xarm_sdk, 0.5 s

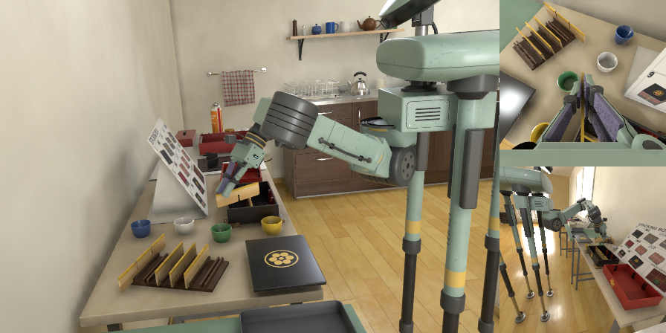R 646 -56 919, 54 37 -76, 56 -83 -1, 3. Base. Camera 506 981 1290, 6 -96 -28, -100 -5 -7
arm.set_servo_cartesian([646.4, -55.9, 919.2, -179.2, -40.9, 33.5])
arm.set_gripper_position(22)
base.move(0.0, 0.0, 0.0)

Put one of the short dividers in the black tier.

arm.set_servo_cartesian([636.1, -179.0, 917.6, -179.6, -40.2, 13.2])
arm.set_gripper_position(0)
